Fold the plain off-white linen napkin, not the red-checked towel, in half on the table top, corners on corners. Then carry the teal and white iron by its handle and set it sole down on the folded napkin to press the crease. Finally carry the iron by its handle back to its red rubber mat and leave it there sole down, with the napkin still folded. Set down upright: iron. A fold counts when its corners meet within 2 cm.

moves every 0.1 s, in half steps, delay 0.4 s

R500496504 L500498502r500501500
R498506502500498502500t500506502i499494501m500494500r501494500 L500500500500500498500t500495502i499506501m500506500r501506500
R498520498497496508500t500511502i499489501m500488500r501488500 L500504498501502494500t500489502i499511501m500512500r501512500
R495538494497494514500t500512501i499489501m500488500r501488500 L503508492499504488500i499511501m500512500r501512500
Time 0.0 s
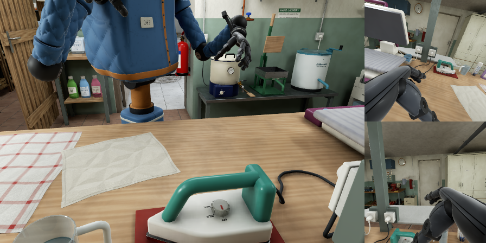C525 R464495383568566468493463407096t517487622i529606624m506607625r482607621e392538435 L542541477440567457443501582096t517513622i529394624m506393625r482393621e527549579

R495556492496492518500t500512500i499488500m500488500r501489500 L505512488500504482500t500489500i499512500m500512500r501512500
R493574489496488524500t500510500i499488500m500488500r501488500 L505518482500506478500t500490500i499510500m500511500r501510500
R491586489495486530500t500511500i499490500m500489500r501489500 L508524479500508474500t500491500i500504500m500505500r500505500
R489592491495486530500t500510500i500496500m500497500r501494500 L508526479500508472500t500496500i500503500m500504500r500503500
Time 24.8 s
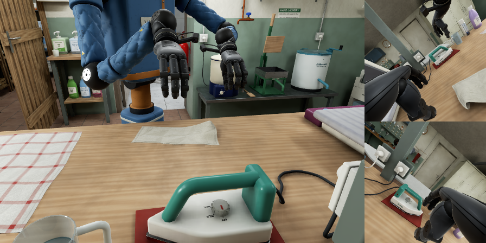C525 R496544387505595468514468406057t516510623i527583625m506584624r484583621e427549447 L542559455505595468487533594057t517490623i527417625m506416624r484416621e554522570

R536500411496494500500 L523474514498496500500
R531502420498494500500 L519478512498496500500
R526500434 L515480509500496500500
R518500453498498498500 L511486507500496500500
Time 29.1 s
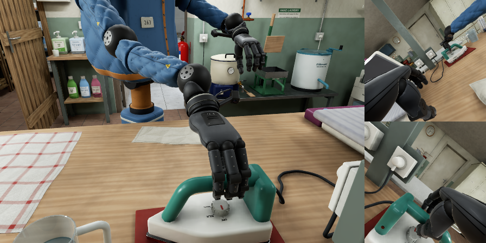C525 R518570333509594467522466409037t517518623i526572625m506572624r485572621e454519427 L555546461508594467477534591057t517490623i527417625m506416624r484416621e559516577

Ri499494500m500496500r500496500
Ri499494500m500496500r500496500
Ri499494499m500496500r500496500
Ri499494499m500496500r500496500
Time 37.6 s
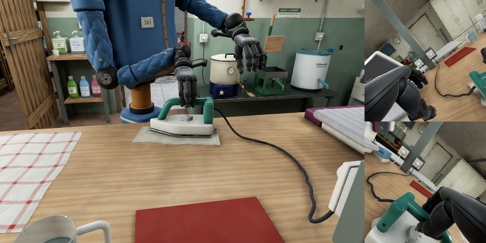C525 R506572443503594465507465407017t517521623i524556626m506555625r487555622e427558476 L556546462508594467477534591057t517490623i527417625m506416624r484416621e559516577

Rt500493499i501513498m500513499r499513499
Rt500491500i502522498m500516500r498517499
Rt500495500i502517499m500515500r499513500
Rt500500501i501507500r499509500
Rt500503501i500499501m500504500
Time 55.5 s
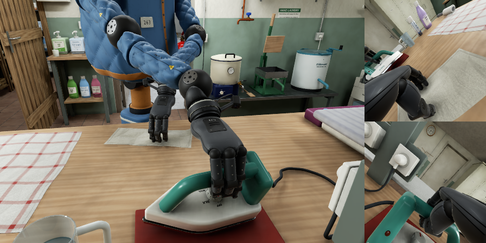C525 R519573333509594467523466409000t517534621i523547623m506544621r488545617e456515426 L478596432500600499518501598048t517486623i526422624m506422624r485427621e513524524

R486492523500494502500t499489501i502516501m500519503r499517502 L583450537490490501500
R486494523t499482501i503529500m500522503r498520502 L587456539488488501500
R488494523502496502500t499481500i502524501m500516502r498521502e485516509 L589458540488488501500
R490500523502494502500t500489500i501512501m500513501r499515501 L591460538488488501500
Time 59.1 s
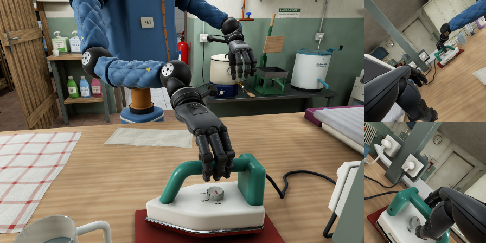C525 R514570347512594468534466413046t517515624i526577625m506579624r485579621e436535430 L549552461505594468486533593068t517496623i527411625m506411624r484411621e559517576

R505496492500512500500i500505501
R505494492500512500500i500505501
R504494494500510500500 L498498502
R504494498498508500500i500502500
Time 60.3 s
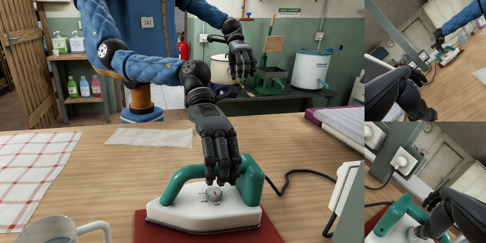C525 R517570343505594467517466407047t517515624i526579625m506579624r485579621e448529431 L549552461505594468486533593068t517496623i527411625m506411624r484411621e559517576

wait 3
R493494509500494500500t500505500i500495500m500495500r500495500
R491494517498488498500
Rt500505500i500495500m500495500
R496496506t500504500i499494500m500495500r500496500
Rt500504500i499494500m500495500r500496500
R500496502t500504500i499494500m500495500r500496500
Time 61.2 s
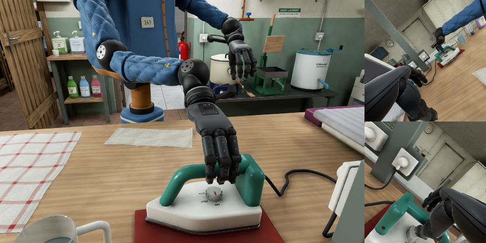C525 R516570344506594467520466408043t517517624i526576625m506576624r485577621e446530431 L549552461505594468486533593068t517496623i527411625m506411624r484411621e559517576

Rt500505500i499494500m500495500r500496500
R498496504500498500500t500505500i499494500m500495500r500496500
Rt500500499i499494500m500495500r500496500
Ri500498499m500495500r500496500
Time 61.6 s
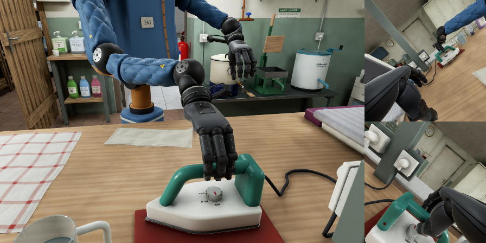C525 R516570345508594466521466409031t517522624i526569625m506570624r485571621e443532431 L549552461505594468486533593068t517496623i527411625m506411624r484411621e559517576

R500496502t501509498i499493498m500499499r501493500
R500486504t502523495i499487496m500496498r501493500
R498470506t503534488i498480493m500493496
R498448506t504535486i498478492m500491496r500495498
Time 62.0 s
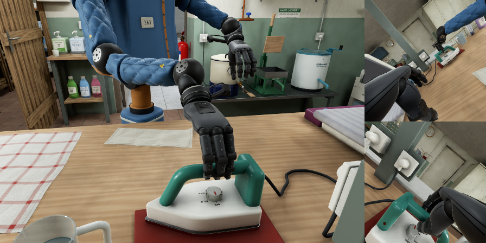C525 R516569345508594467522465409025t517524624i525566626m506565625r486567621e443532431 L549552461505594468486533593068t517496623i527411625m506411624r484411621e559517576

R497428512t504536486m500491497r500494498
R489422539498504500500
R478440566500506500500r500495498
R473464584500506500500t505537485
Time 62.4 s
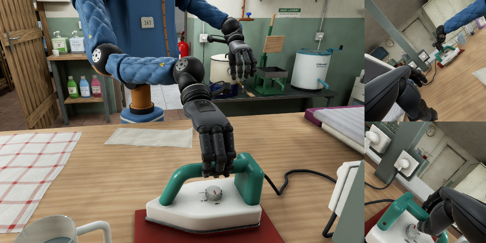C525 R515568345507594467522467408022t517525624i525564625m506564624r486562622e443532431 L549552461505595468486533593068t517496623i527411625m506411624r484411621e559517576

R468482592500506500500
R468488596500506500500
R468490598500506500500
R468488598498506500500e469532538
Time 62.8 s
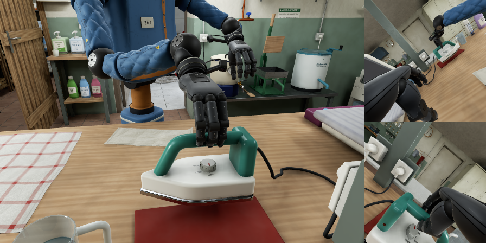C525 R512556354507594467520466408021t516525624i525563625m506563624r486562621e439536433 L549552461505594468486533593068t517496623i527411625m506411624r484411621e559517576

R468490598500506500500e473528538
R468490596500508500500e476526542
R468490596500508500500e480524544
R468490598500506500500e482524545
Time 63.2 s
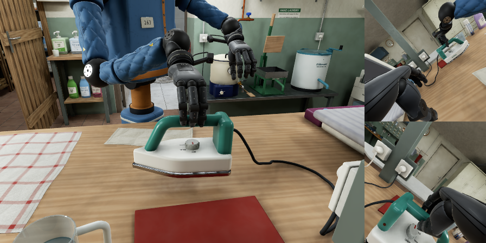C525 R505556375506594466515466407021t516525624i525563625m506563624r486561621e430545442 L549552461505595468486533593068t517496623i527411625m506411624r484411621e559517576

R468490598500506502500e482522545
R468492598500506502500e484518547
R468490596500508500500e484516547
R468492596500508500500e486516547
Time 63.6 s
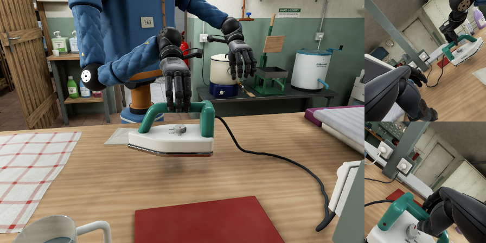C525 R497555395504594466510466407021t517525624i525564625m506563624r486561621e424551451 L549552461505594468486533593068t517496623i527411625m506411624r484411621e559517576

R470494596500506500500e486514549
R470500592500506500500e484512549
R473508582502506500500e480510544
R481524559e477506534
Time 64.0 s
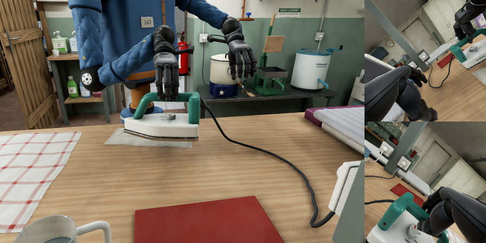C525 R490555415502594465506465406021t517525624i525564625m506563624r486561621e418556461 L549552461505594468486533593068t517496623i527411625m506411624r484411621e559517576

R489536533e476504524
R495532514e481502512
R498520506e490502505
R498506504500500500500e498500500
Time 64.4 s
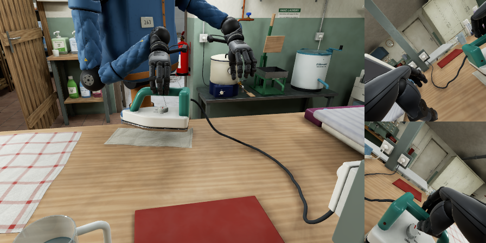C525 R484558433501594466501466406021t517525624i525564625m506563624r486561620e414558472 L549552461505594468486533593068t517496623i527411625m506411624r484411621e559517576

hold
hold
hold
R500498502
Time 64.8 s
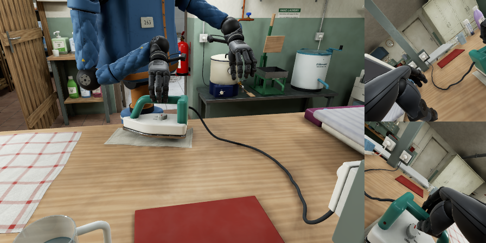C525 R483566436501594466501466406021t517525624i525564625m506563624r486561620e409558476 L549552461505594468486533593068t517496623i527411625m506411624r484411621e559517576

R500506502
R498512504
R498512504
R498510504
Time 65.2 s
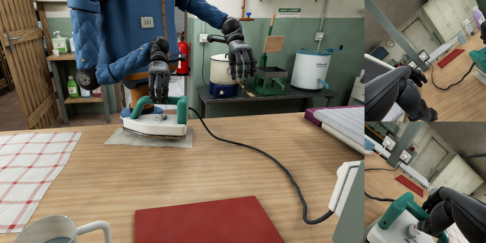C525 R483566436501594466501466406021t517525624i525564625m506563624r486561620e408558476 L549552461505594468486533593068t517496623i527411625m506411624r484411621e559517576

R498506502
hold
hold
R500492502
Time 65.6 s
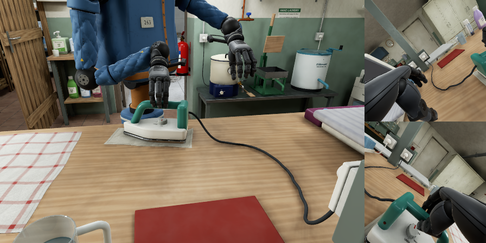C525 R483570436501594466501466406021t517525624i525564625m506563624r486561620e407558476 L549552461505594468486533593068t517496623i527411625m506411624r484411621e559517576

hold
hold
hold
hold
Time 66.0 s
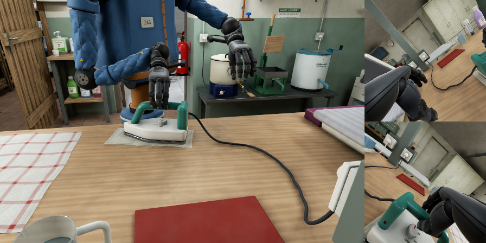C525 R483571435501594466501466406021t517526624i525564625m506563624r486561621e406558476 L549552461505594468486533593068t517496623i527411625m506411624r484411621e559517576

hold
Rt503535486
R498492504
hold
R500498502t502527491i499483494m500494497r500497499
Rt500510498i500494498m500498499r500499500
Rt500499500i500501500m500501500r500501500
Rt500499500i500501500m500501500r500501500
Rt500498500i500501500m500502500r500502500
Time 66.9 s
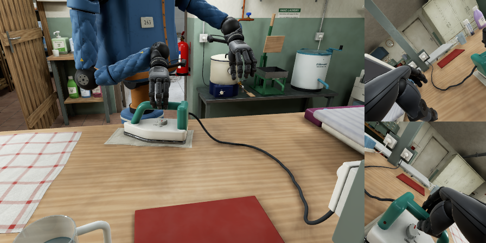C525 R483571435501594466501466406021t517526624i525564625m506563624r486561621e407558476 L549552461505594468486533593068t517496623i527411625m506411624r484411621e559517576

Rt500498500i500502500m500502500r500502500
Rt500496500i501506500m500505500r499507500
R498498502t500492500i501511499m500510500r499510500
Rt500494500m500510500r499511500
Ri500505499
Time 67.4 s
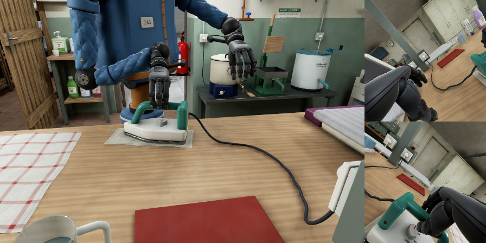C525 R483571435501594466501466406027t517523624i525567626m506566625r486564621e407558476 L549552461505594468486533593068t517496623i527411625m506411624r484411621e559517576

hold
Ri500499500
Rr500501500
Rt500501500
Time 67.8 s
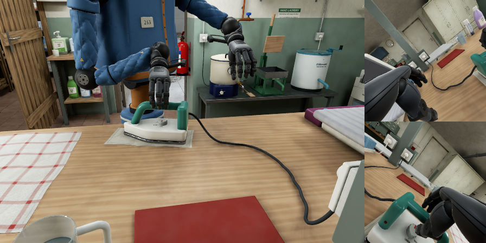C525 R483571435501594466501466406043t517517624i526578625m506576625r485574621e407558476 L549552461505594468486533593068t517496623i527411625m506411624r484411621e559517576

Rt500501500
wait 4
R498498500
hold
hold
hold
Rt500506500i500495500m500495500r500495500
hold
Ri500495500m500495500r500495500
Rt500505500i500495500m500495500r500495500
Rt500505500i500495500m500495500r500495500
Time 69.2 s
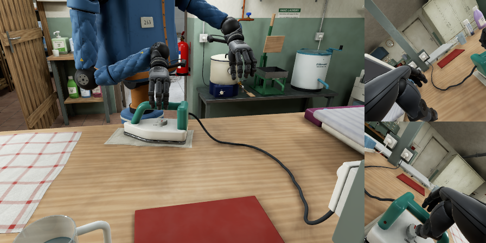C525 R483571435501594466501466406044t517517624i526577625m506577625r485577621e407558476 L549552461505594468486533593068t517496623i527411625m506411624r484411621e559517576

Rt500505500i500495500m500495500r500495500
Rt500500499i500495500m500495500r500495500
Ri500500499m500495500r500495500
Ri500501500m500495500r500495500
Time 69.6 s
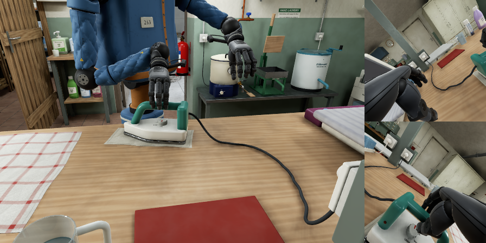C525 R483571435501594466501466406031t517523624i526571625m506571625r485571621e407558476 L549552461505594468486533593068t517496623i527411625m506411624r484411621e559517576

Rt500502500i500499500m500500499r500495500
Rt501515497i499491498m500497498
Rt502527492i499484496m500494497r500497499
Rt503535486i498481493m500490496r500494498
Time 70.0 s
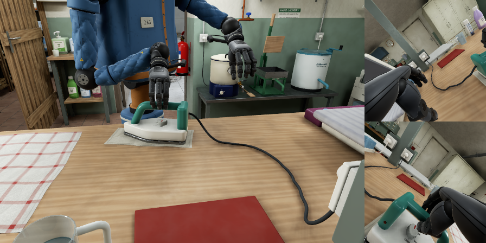C525 R483571435501594466501466406026t517524624i525567625m506565625r486565621e407558476 L549552461505594468486533593068t517496623i527411625m506411624r484411621e559517576

Rt503533487
R498492502t504533487i498480493m500490496
R498484502
R498468502
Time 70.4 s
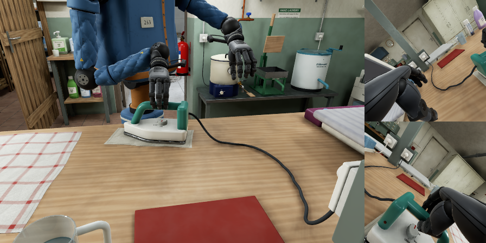C525 R483571435501594466501466406021t517527623i525565624m506564624r486562621e407558476 L549552461505594468486533593068t517496623i527411625m506411624r484411621e559517576

R500446500t503534486
R505434488
R511430469498498500500
R519444443498496500500e538494453
R526470424500494500500e529490444
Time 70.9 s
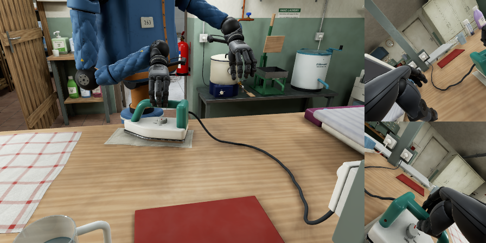C525 R482568435500594466501466406021t518526624i525565625m506563624r486560621e407558476 L549552461505594468486533593068t517496623i527411625m506411624r484411621e559517576

R527488412500492500500e523488446
R528490410500492500500e520488448
R529490412498494500500e522484448
R529490412498494498500e522482450
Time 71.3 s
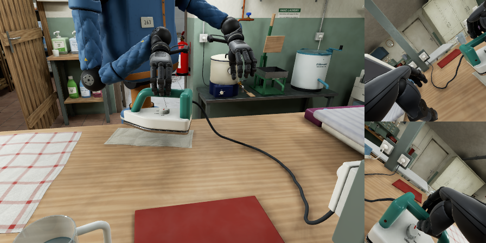C525 R486557426501594466503466406021t518526623i525565625m506563624r486560621e415558471 L549552461505594468486533593068t517496623i527411625m506411624r484411621e559517576

R530490410498494498500e522480450
R530488410498494500500e526478450
R530488410500494500500e526474450
R530488410500492498500t502534486m500492497
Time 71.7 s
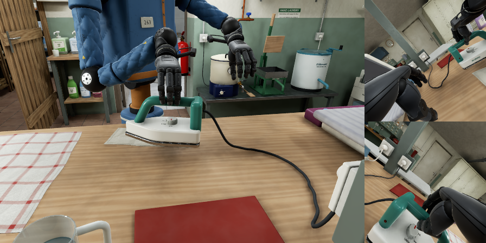C525 R493557405502594466508466406021t518526624i525565625m506563624r486560621e419555460 L549552461505594468486533593068t517496623i527411625m506411624r484411621e559517576

R530488410498492498500
R529488412498494498500
R529488412498494500500
R530486410498494500500
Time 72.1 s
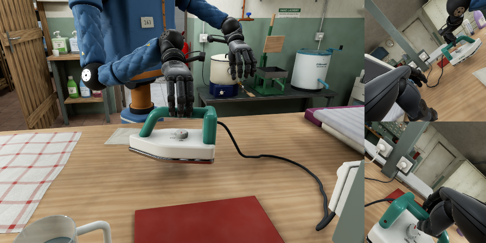C525 R500557385503594467512466407021t518526624i525565625m506563624r486560621e425550449 L549552461505594468486533593068t517496623i527411625m506411624r484411621e559517576

R530486410498494498500
R530486410498494498500
R529488414496494498500
R527492418496494498500
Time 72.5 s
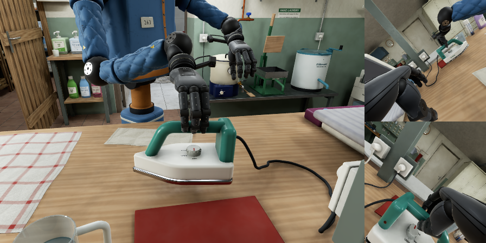C525 R507557365505594467516467407021t517526623i525565625m506563624r486561621e432543440 L549552461505594468486533593068t517496623i527411625m506411624r484411621e559517576

R522502434498494498500
R516516457
R508524481498498500500
R502520498
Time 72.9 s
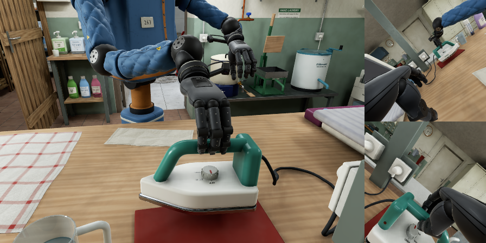C525 R514558345507594467520466408021t517526623i525565624m506563624r486561621e441533431 L549552461505594468486533593068t517496623i527411625m506411624r484411621e559517576

R502506504
R499496506
hold
hold
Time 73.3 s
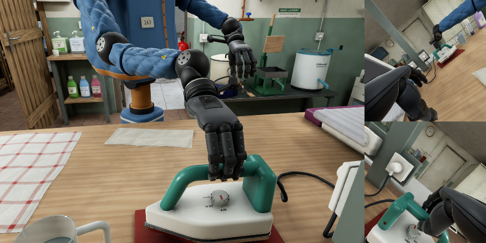C525 R517564336508594467522466409021t517525623i525564624m506563624r486561621e448524427 L549552461505594468486533593068t517496623i527411625m506411624r484411621e559517576

hold
hold
R499486506
R499484508
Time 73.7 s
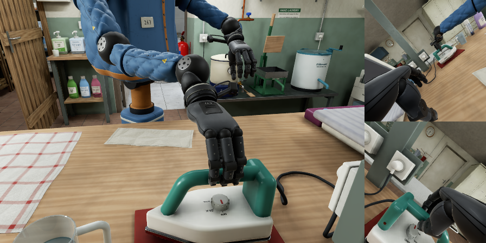C525 R517566336508594467522466409021t517525623i525564624m506563624r486561621e449524427 L549552461505595468486533593068t517496623i527411625m506411624r484411621e559517576

hold
hold
hold
R500494504
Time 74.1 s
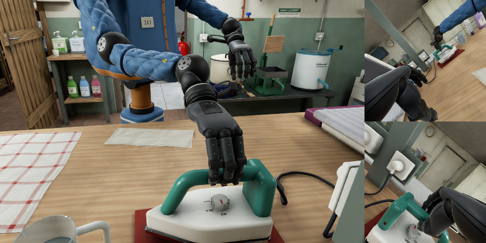C525 R517565336508594467522466409021t516525623i525564624m506563624r486561621e449524427 L549552461505595468486533593068t517496623i527411625m506411624r484411621e559517576

R500500504
R499504506
R499504506
R499502506
